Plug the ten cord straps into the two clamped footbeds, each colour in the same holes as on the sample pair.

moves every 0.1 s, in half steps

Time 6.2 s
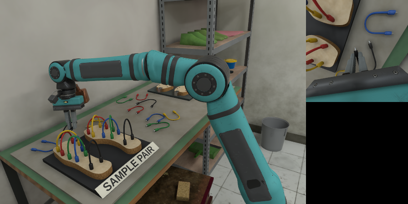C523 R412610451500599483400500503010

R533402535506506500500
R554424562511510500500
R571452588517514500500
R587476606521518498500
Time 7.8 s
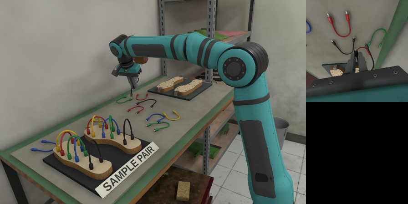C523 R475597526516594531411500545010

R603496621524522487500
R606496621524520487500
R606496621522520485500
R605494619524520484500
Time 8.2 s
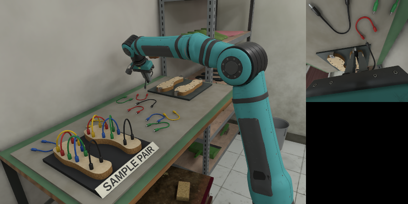C523 R493596547527587540417500556010

R605494619524522484500
R603494618522522483500
R606494618521522484500
R604494616519520483500
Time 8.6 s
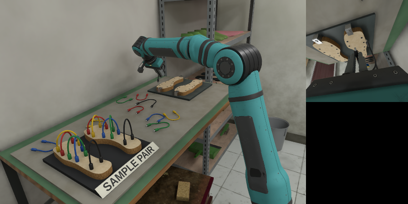C523 R512596568541579546426500567010

R604496616519518483500
R603500615515516484500
R602506611512512487500
R594514601508508491500
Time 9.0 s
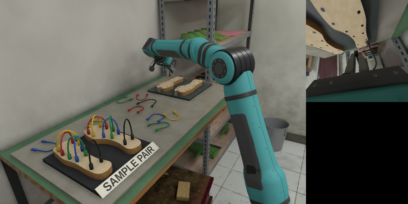C523 R530596588552571548432500573010

R581522586
R559526562
R538526539
R519518518
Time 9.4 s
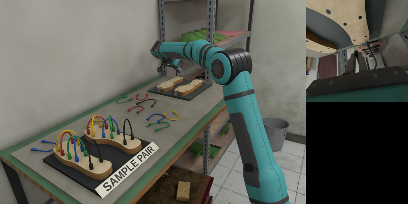C523 R540601598553570548433500574010

hold
R503502500
hold
hold
R500498497
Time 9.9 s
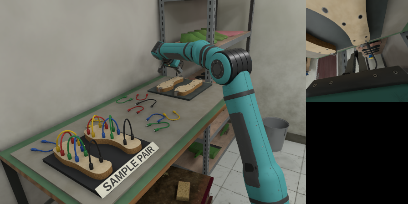C523 R540602599553570548433500574010

hold
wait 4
R498496496
R497496494
hold
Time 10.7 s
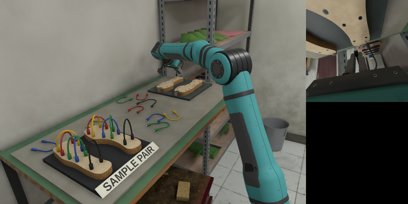C523 R540602599553570548433500574010

hold
hold
R504512498501500501508
R506528500
R506532503
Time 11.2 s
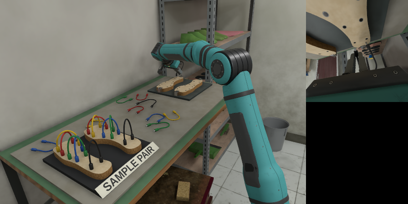C523 R540605599553570548433500574011

R506524503500500500508
R506512503
R506506503
R503504500
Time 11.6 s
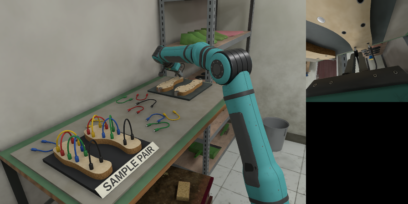C523 R541608600553570548433500574011

R501504499
R496500493
R491498489
R488496486
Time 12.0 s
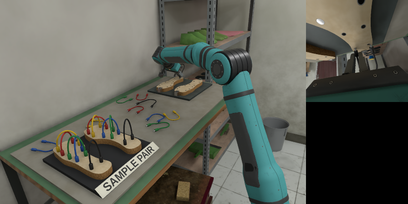C523 R541609600553569549433500574011

R487496485500500500508
R488496486
R491496489
hold
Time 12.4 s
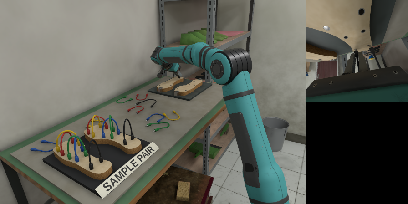C523 R539609598553569549433500574011

R500498494
hold
R503500497
hold
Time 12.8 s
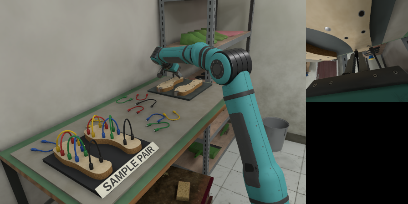C523 R539609598553569549433500574011

hold
R503500500493500507490
R506502500488500513500
R507508501488500513500
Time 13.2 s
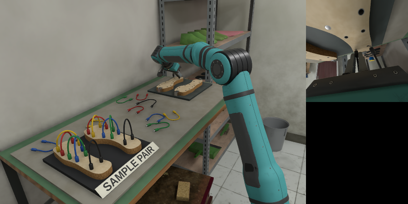C523 R539609598551573547433500574010

R506514500
R507522501497500503500
R506528503496502502500
R507526504
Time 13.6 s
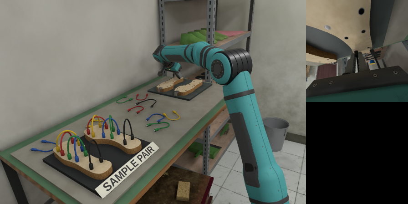C523 R539610598548576545432499574010

R507524504496502502500
hold
hold
R506516500499500499500
R504506498500500497500
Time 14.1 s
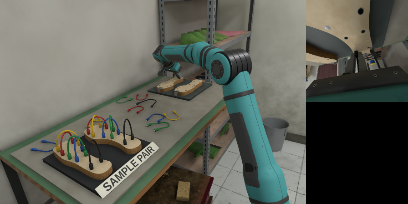C523 R539610598548576544433500574010

R504504498
hold
hold
R503500497500500500500
R501494496
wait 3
R503494497501500499512
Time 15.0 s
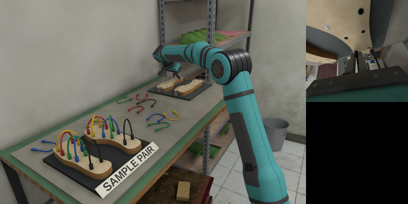C523 R539610598548576544433500574010

hold
hold
R500498497500500500500
R497494494
R494488492
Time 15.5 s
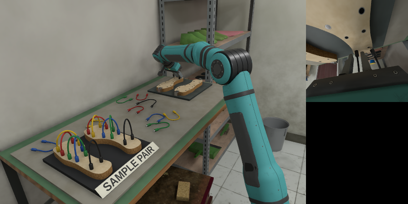C523 R539610598549575544433500574022

R486482489499498501500
R477478486496496502500
R469478487490490502500
R464480491486486503500
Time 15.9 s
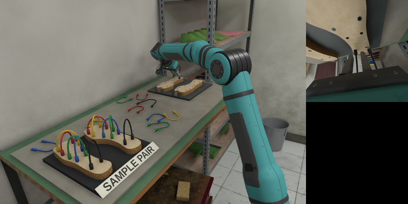C523 R535607596546577543430502571022

R466484501480480503500
R472488512477478503500
R478490523476476502500
R485492530476478502500
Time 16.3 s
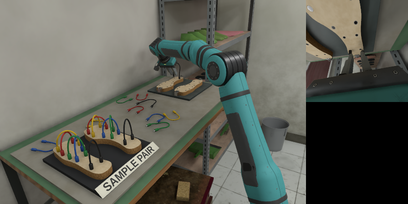C523 R530605599539584538421510561022

R492500534482482502500
R501508531486486500500
R505512524
R507514515
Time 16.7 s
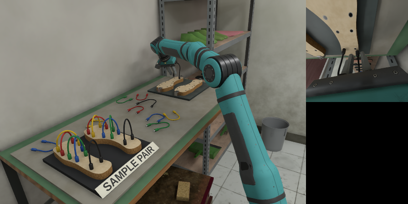C523 R530607604536587534417514553022

R506512508500498500500
R506508503
hold
hold
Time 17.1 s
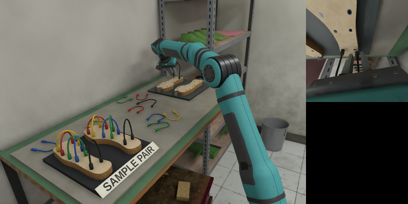C523 R530609605536587534416514553022

hold
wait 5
R500496497500500500478
hold
hold
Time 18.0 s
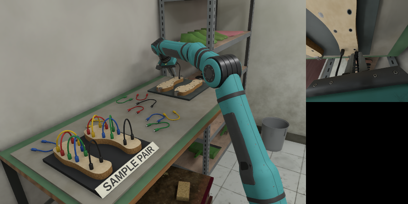C523 R530609605536587534416514553010

hold
R503494497503500500500
R501490496507500501500
R504488493516500504500
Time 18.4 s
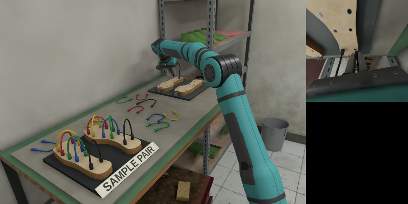C523 R530608605536586536416513553010

R505486491527500506500
R507488490530500506500
R504490490524500507500
R503494494
